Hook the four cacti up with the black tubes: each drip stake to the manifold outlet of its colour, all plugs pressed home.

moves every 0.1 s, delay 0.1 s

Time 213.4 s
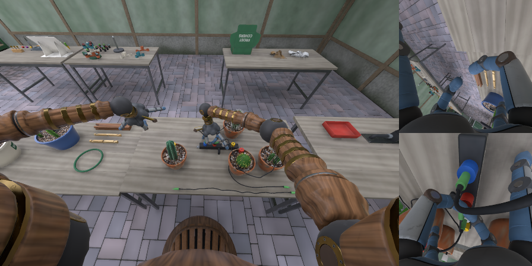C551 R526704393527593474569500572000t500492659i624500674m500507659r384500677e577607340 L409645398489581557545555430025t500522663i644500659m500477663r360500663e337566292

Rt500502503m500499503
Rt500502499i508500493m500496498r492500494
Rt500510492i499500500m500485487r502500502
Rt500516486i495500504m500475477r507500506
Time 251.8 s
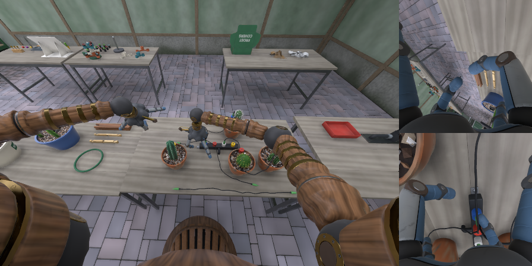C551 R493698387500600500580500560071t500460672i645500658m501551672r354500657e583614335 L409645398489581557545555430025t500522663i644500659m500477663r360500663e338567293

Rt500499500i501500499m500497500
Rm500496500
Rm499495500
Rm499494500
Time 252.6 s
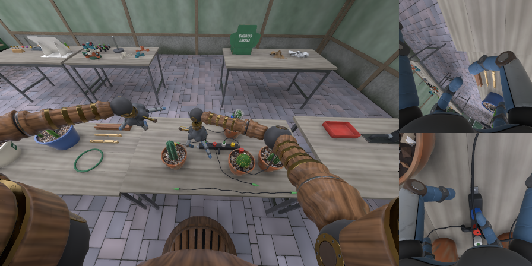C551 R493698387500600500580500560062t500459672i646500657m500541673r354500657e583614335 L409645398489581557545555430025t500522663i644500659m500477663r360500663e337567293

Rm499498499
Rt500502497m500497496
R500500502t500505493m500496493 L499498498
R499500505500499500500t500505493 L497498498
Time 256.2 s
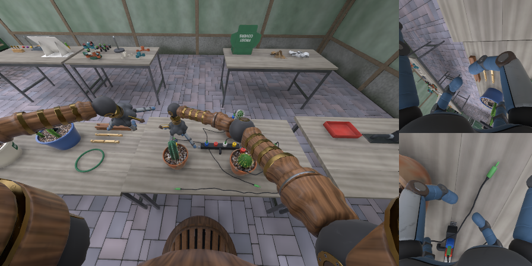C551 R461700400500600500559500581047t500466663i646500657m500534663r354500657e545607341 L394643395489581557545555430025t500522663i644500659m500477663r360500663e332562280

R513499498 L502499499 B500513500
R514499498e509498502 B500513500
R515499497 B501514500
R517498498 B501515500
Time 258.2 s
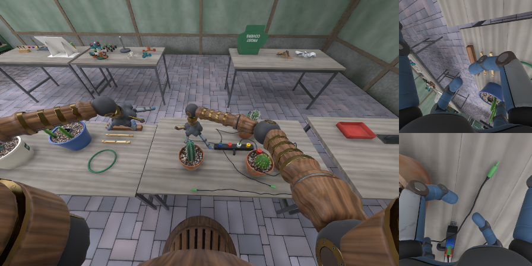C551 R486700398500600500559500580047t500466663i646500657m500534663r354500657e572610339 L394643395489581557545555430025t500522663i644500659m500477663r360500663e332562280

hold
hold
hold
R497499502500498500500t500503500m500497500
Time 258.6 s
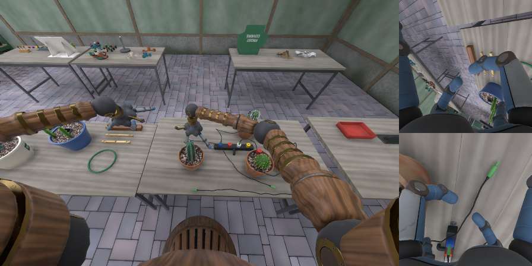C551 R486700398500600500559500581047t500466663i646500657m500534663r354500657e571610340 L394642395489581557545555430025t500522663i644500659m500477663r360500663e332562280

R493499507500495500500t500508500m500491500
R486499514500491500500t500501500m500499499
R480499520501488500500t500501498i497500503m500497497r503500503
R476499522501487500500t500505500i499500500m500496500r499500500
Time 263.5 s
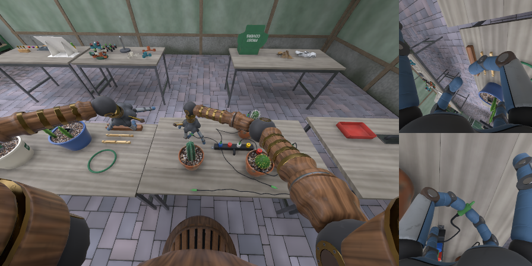C551 R486697406497599510564494577008t500486662i619500675m500514661r383500676e573608340 L394642395489581557545555430025t500522663i644500659m500477663r360500663e332562280

R546474478507517505500e564505483
R548475476507517505500e563507477
R549476474507518505500e559510472
R551477472506518505500e556510468
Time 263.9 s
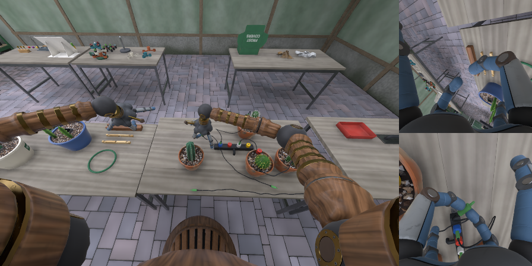C551 R506685397493597523582492557008t500486662i616500677m500514661r385500677e602611330 L394642395489581557545555430025t500522663i644500659m500477663r360500663e332562280

R553479470503516504500e552508466
R553480469498515503500e545505467
R554481470494514502500e538500471
R555483470490513500500e533495475
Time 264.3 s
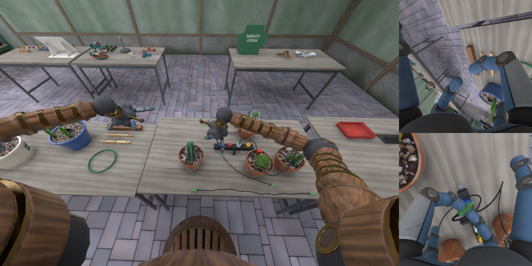C551 R528676384493597525593497537008t500486662i616500677m500514661r385500677e623614315 L394642395489581557545555430025t500522663i644500659m500477663r360500663e332562280

R553486475487513499500e525493481
R549490482485513498500e517492488
R541498495486514498500e507494497
R530506511489515498500e497498505
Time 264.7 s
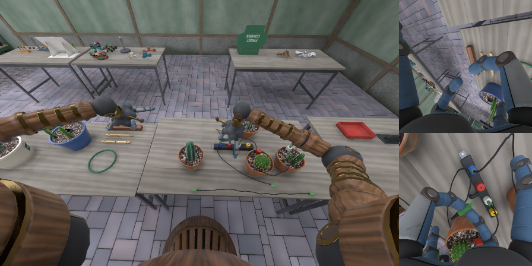C551 R549673377498600508598501518008t500486662i616500677m500514661r385500677e632611307 L394642395489581557545555430025t500522663i644500659m500477663r360500663e331563280

R520515525492515499500e487501513
R512520536496513499500e480502518
R506520535499509499500e480501518
R503514525500505499500
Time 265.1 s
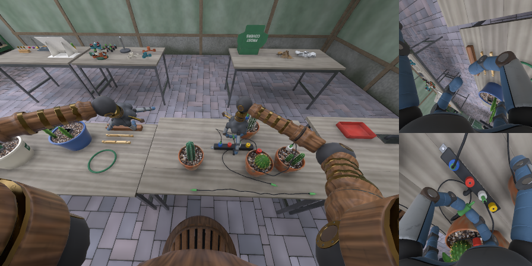C551 R555681390499600500600501498008t500486662i616500677m500514661r385500677e626612313 L394643395489581557545555430025t500522663i644500659m500477663r360500663e332562280

R502507514
R501501505
hold
hold
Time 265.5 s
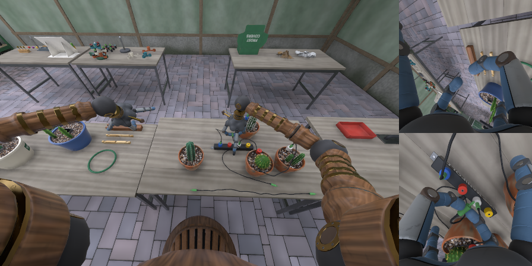C551 R555683394500600500600500497008t500486662i616500677m500514661r385500677e624612315 L394643395489581557545555430025t500522663i644500659m500477663r360500663e332562280

R501500499
hold
R500504502
R500510507t500507495m500491495
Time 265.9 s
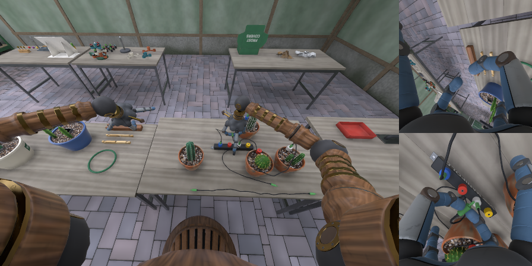C551 R555683394500600500600500497008t500486662i616500677m500514661r385500677e624612315 L394643395489581557545555430025t500522663i644500659m500477663r360500663e332562280

R500521509
R500534508e488511503
R500538504e489513500
R501533501e491513498
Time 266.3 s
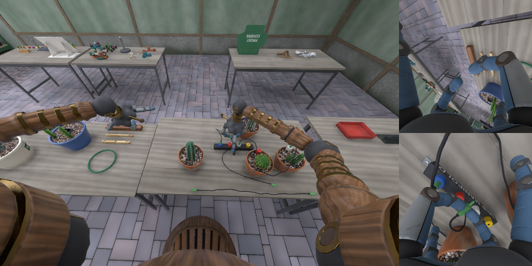C551 R555696398500600499600500497008t500486662i616500677m500514662r385500677e619616316 L394643395489581557545555430025t500522663i644500659m500477663r360500663e332562280

R501525499e493510498
R500517499t500507496m500490493
R501511499
R501509499
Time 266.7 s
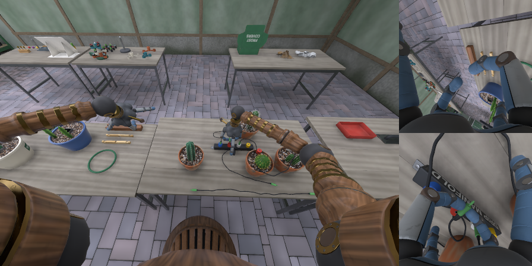C551 R555705398500600500600500497008t500486662i616500677m500514662r385500677e617620315 L394642395489581557545555430025t500522663i644500659m500477663r360500663e332562280

R501509499501499500500
R500509498
R500508496
R500506495
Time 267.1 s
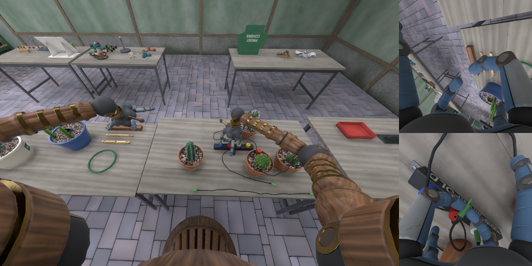C551 R555708398499600500600501497007t500486662i616500677m501514661r385500677e616621315 L394643395489581557545555430025t500522663i644500659m500477663r360500663e332562280

R500504495
hold
hold
hold
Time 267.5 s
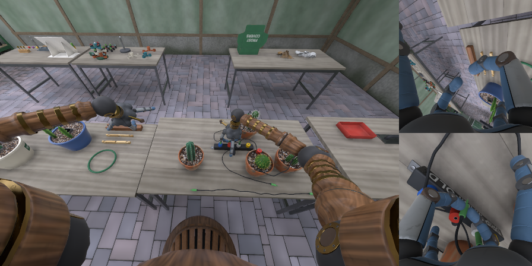C551 R555708398499600500600501497007t500486662i616500677m501514661r385500677e616622314 L394643395489581557545555430025t500522663i644500659m500477663r360500663e332562280

hold
hold
hold
R501501497
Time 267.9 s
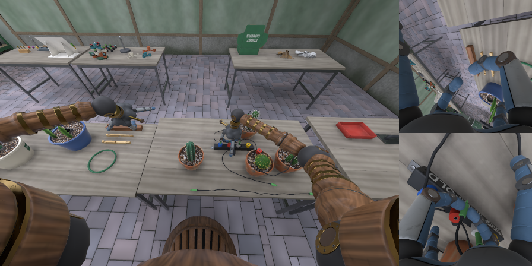C551 R555709398499600500600501497007t500486662i616500677m501514661r385500677e616622314 L394643395489581557545555430025t500522663i644500659m500477663r360500663e332562280

R501501497497500499500t500506496m499491494
R500500497493500499500t500505496m499492495
R500499498490499500500
R500498497489499500500
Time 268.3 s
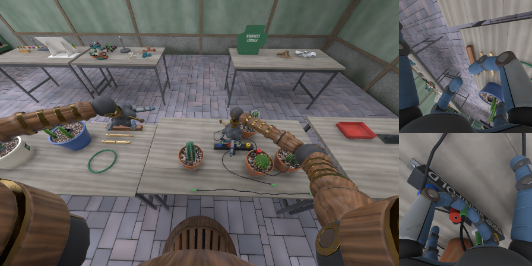C551 R555709397499600491600500497007t500487662i616500677m501514662r385500677e612621318 L394642395489581557545555430025t500522663i644500659m500477663r360500663e332562280

R500498496491500500500t500504497m499493496e485491516
R500498496493500500500i499500500m499494496
Rm498493496
R500498495
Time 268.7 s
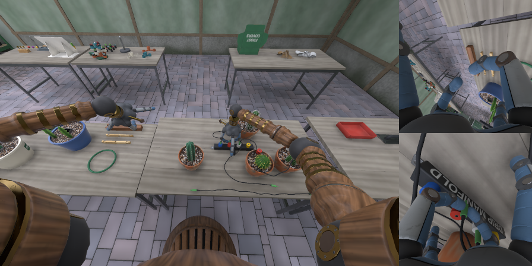C551 R555708396499598480600500497007t500487662i615500677m503514662r385500677e608618322 L394643394489581557545555430025t500522663i644500659m500477663r360500663e332562279

R500498495500500500500
hold
hold
hold
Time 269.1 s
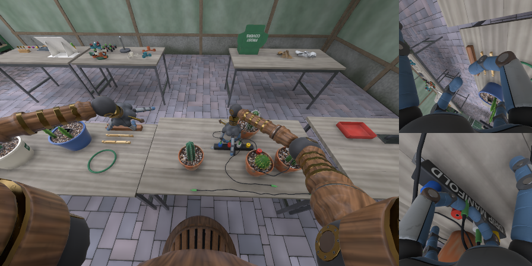C551 R554708396500598480600500497007t500487662i615500677m504514662r385500677e608618322 L394642394489581557545555430025t500522663i644500659m500477663r360500663e331562279

Rt500503498m496494496
Ri501500500m496495497r499500500
Rt500502499i504500499m496496498r497500499
Ri506500498r494500497
Ri507500496m496497498r492500496
Ri507500496r492500496
Ri507500496r492500496
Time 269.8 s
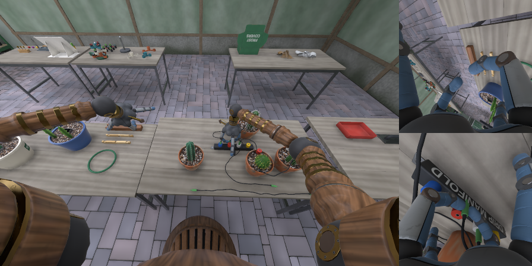C551 R554708396500598480600500497008t500486662i622500674m505514663r378500674e608618322 L394642394489581557545555430025t500522663i644500659m500477663r360500663e331562279

Rt500501499i507500496r494500497
Ri506500497r495500497
Ri505500497r496500497
Rm495497499r496500498
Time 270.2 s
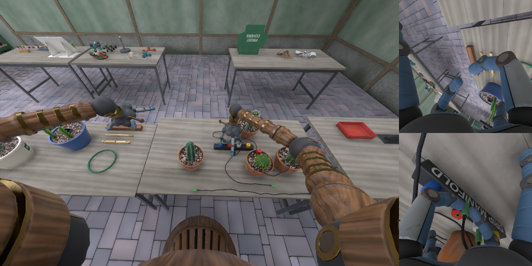C551 R554708396500598480600500497008t500486662i630500669m505514662r371500670e608618322 L394642394489581557545555430025t500522663i644500659m500477663r360500663e331562279

Ri503500498m495498499r496500497
R500499496t500501500i504500497r496500497
Ri505500497r496500497
Ri504500497r495500497
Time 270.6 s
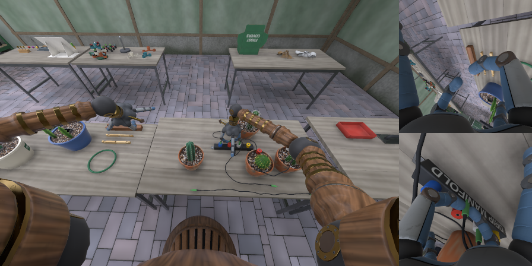C551 R554708395500598480600500497010t500486663i634500667m503516663r366500667e608618322 L394642395489581557545555430025t500522663i644500659m500477663r360500663e331562279

Ri504500497r496500497
R501500498r498500498
Ri503500498r498500498
Rm498498499
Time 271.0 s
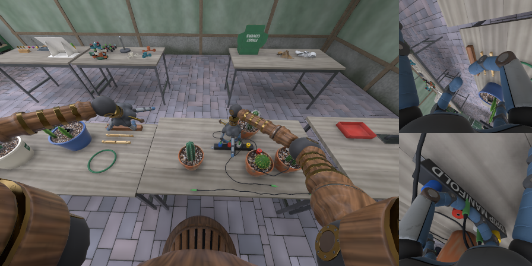C551 R554708395500598480600500497010t500486663i638500664m502516663r362500664e608618322 L394642395489581557545555430025t500522663i644500659m500477663r360500663e332562279

Ri501500499
Ri501500499r499500499
Rm498496498r498500499
R501499499t500504497i499500501m498492495r501500501
R501499500t500507495i494500505m499488492r508500506
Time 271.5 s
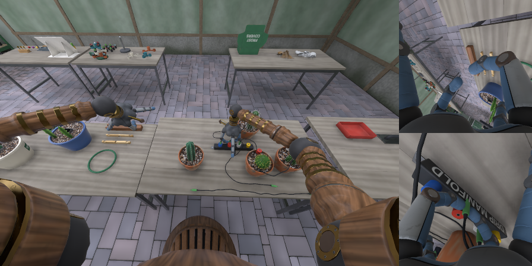C551 R555708396500598480600500497009t500486663i641500662m501515663r359500662e608618322 L394642395489581557545555430025t500522663i644500659m500477663r360500663e332562279

Rt500509494i492500506m499486490r508500506
Rt500508494i492500506r508500506
Ri493500505r508500505
R501498500t500507495i492500505m499488492r508500505
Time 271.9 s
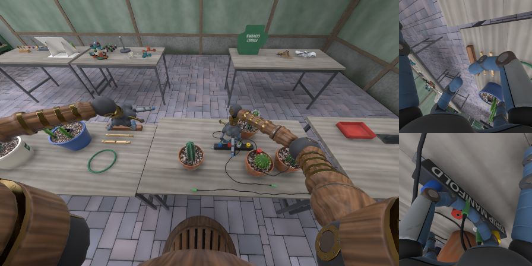C551 R555708396500598480600500497008t500486663i632500669m501514663r369500669e608618322 L394642395489581557545555430025t500522663i644500659m500477663r360500663e332562280

R501495501r508500505
R501491501500498500500m499489492r508500505
R500483499500492500500i495500502
R500477497501485500500i495500502
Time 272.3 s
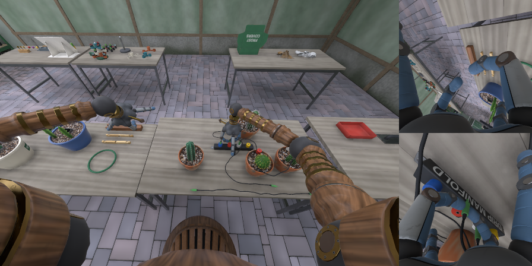C551 R554704396501598480600500503008t500486663i625500673m501514663r378500675e609616323 L394643395489581557545555430025t500522663i644500659m500477663r360500663e332562280

R500478495501477500500i495500503m499489493r501500500
R500481494500472500500i494500503e503483508
R500487493499469500500r501500500e501483509
R500492493499468499500i497500501m500490493r503500501e500486507
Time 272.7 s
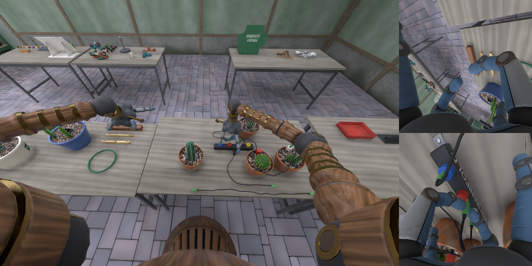C551 R554696395508598483591500542008t500486663i618500676m500514663r380500675e612610325 L394642395489581557545555430025t500522663i644500659m500477663r360500663e332562280

R500497493499468499500t500506496i498500501e498490506
R500499493499469499500r504500501e498491506
R500502493498471498500e497492506
R500505493498474498500m499490493e496495505
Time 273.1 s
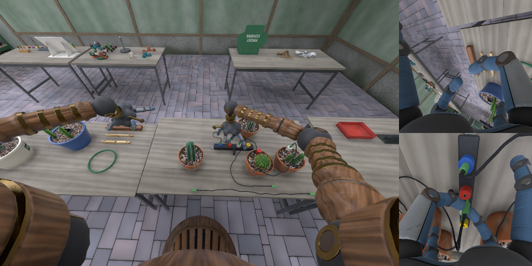C551 R554696392518598487561499579008t500486663i616500677m501514663r384500677e613605327 L394642395489581557545555430025t500522663i644500659m500477663r360500663e332562280

R500507495498482499500e495498503
R501507498499491499500
R501504499500496500500
hold
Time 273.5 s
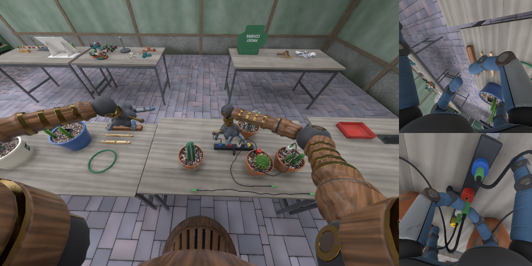C551 R554699391522597489545500589008t500486663i616500677m500514663r385500677e612605327 L394643395489581557545555430025t500522663i644500659m500477663r360500663e332563280

hold
hold
R502500497
R504501497
R503501498
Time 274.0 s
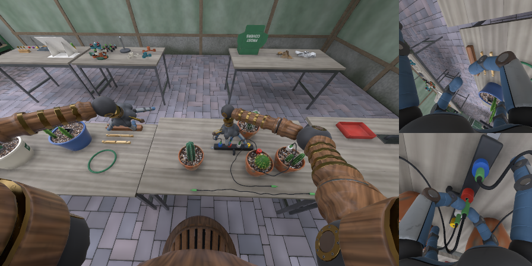C551 R555700391521597489546500589008t500486663i616500677m500514663r385500677e613606327 L394643395489581557545555430025t500522663i644500659m500477663r360500663e332563280

R502502498
R501503498
R501503499
R501502499
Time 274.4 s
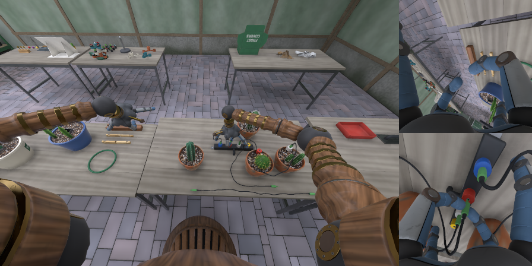C551 R555701390521597489546500589008t500486663i616500677m500514663r385500677e612606326 L394643395489581557545555430025t500522663i644500659m500477663r360500663e332563280

R501502499
hold
hold
Rt500509493i502500499m500486490r497500499
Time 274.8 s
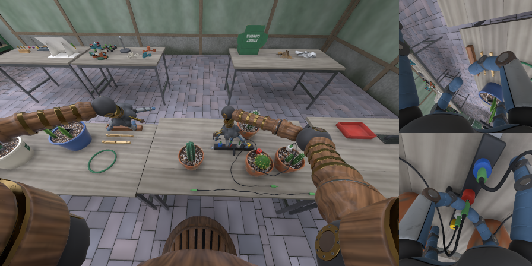C551 R555701391521597489546500589008t500486663i616500677m500514663r385500677e612607327 L394643395489581557545555430025t500522663i644500659m500477663r360500663e332563280

Rt500516486i505500497m500476479r494500498
R501501498t500523478i504500498m500466466r496500498
Ri501500499m500466466r499500500
Rt500523479i498500501r503500501
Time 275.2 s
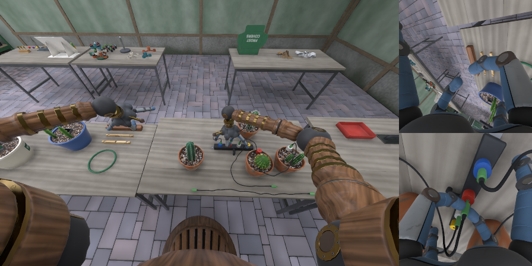C551 R555701391521597489546500589007t500487662i620500675m500514662r380500675e612607326 L394643395489581557545555430025t500522663i644500659m500477663r360500663e332563280

Ri497500501
Rr503500501
R501501499
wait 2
R501502499i499500501r501500501
R501504499
R501506499
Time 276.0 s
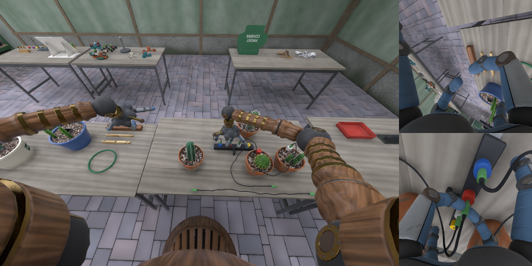C551 R555702391521597489546500589007t500487662i616500677m500514662r384500677e612607327 L394643395489581557545555430025t500522663i644500659m500477663r360500663e332563280

R501508498
R501509498
R501508499
R501509498
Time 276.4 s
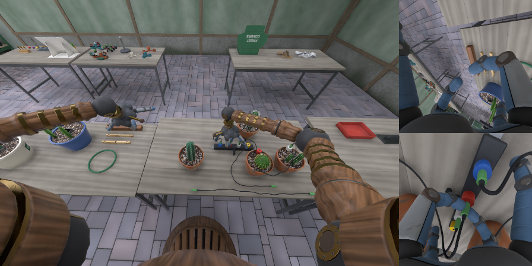C551 R555703391521597490546500589007t500487662i616500677m500514662r385500677e612608327 L394643395489581557545555430025t500522663i644500659m500477663r360500663e332563280

R501508498
R501506499
R501504499
R501503499
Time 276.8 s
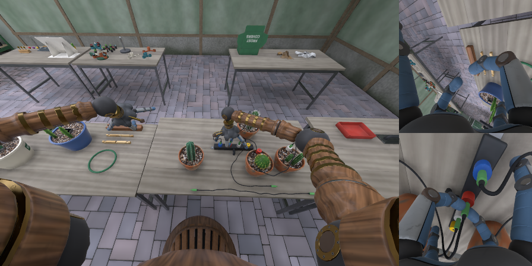C551 R555703391521597489546500589007t500487662i616500677m500514662r385500677e612608327 L394643395489581557545555430025t500522663i644500659m500477663r360500663e332563281

hold
hold
R501507498
R501510498
R502513498e495503502
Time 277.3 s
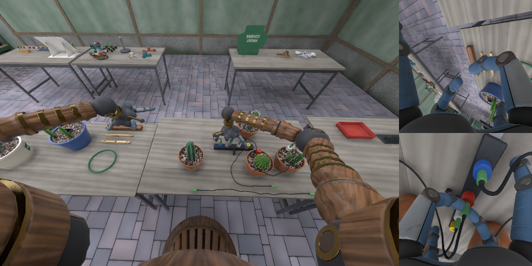C551 R555703391521597490546499589007t500487662i616500677m500514662r385500677e612608327 L394643395489581557545555430025t500522663i644500659m500477663r360500663e332563280

R502516499
R502516499
R502514498
R502514498
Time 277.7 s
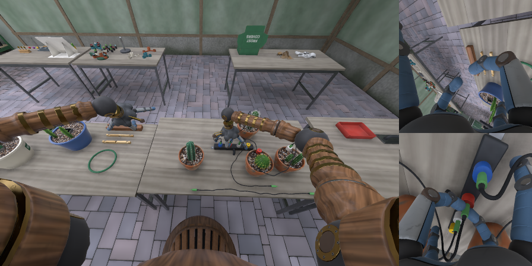C551 R555705392521597490546499589008t500487661i616500677m499515662r385500677e611608327 L394643396489581557545555430025t500522663i644500659m500477663r360500663e332563281

R502513499
R502508499
R502504499
R502501499
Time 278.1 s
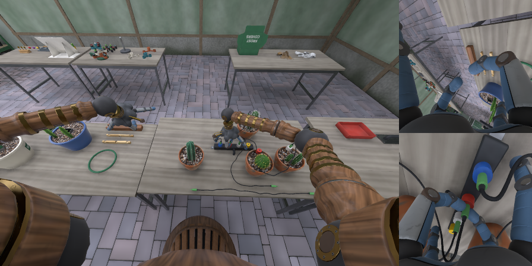C551 R555705391521597490546499589007t500487661i616500677m499515662r385500677e611608327 L394643396489581557545555430025t500522663i644500659m500477663r360500663e332563281

R502498499
hold
hold
L502491498500499499500
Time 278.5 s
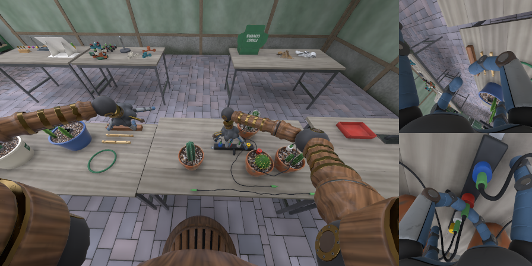C551 R555704390521597489546500589007t500487662i616500677m499514663r385500677e611608326 L394643395489581557545555430025t500522663i644500659m500477663r360500663e332562280

Rt500516486i508500496m501474476r492500496 L504483499501497498500
Rt500502495i517500491m501492491r481500490 L509470500501493495500e502490505
Rt500492501i528500482m501506500r478500487e497498503 L514458501501489492500e505486510
Rt500490502i524499483m501509501r482500488 L517447502502486491500e505483512
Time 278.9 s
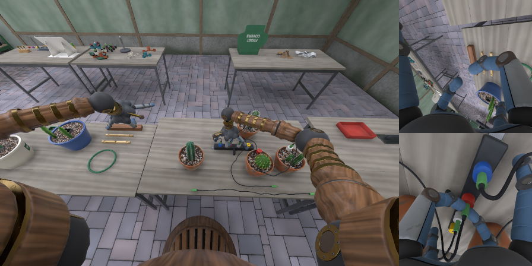C551 R555703390521597489546500589008t500486661i627500672m500514662r372500671e612607326 L396632395490581557554553434025t500522663i644500659m500477663r360500663e332557281

R501498499t500490503i516499486m500509502r489500491 L518442503502485490500e508480516
R499498499t500496501i511499489m500505501r490500492 L518442502502485490500e508479515
R497495501i508500492 L518441503502485490500e509478516
R492489503t500501500i505500495 L517446502502486490500e510480516
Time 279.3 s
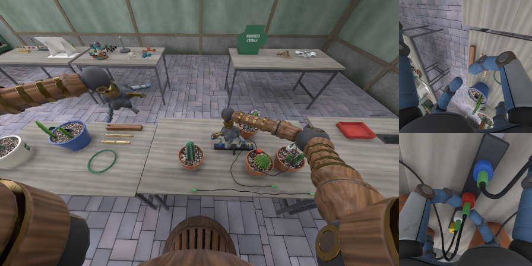C551 R555703391521597489546500589026t500476663i645500658m500523663r356500660e611607327 L403608396489581557575545450025t500522663i644500659m500477663r360500663e335548286

R486481505t500501500i502500498m500499500 L515454502502487490500e509483514
R480472507501499501500i499500501 L511469501502490493500e507491512
R475465509501498502500 L507482500501494496500e505495509
R471458506503497503500 L503492499501497498500e503500506
